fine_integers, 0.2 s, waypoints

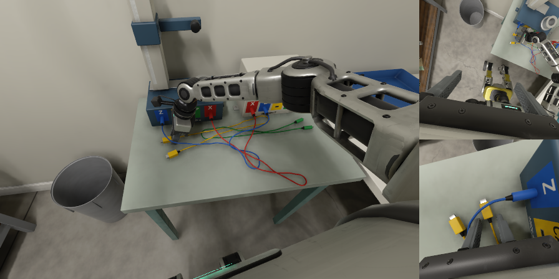R 535 -25 16, 5 37 -93, 99 -14 0, 31. L 357 189 607, 0 0 -100, 0 -100 0, 110. Base. Head -18 52. Camera 112 -23 518, 59 -19 -79, -31 -95 0
53533,-2472,1621,-21591,-18756,-4222,3146,35680,18918,60669,31406,28,11,11000,0,0,0,-3135,9067

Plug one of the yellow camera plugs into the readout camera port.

53744,-1175,1620,-21591,-18753,-4230,3146,35676,18914,60674,31404,29,12,11000,-18,6,-4,-3106,9045
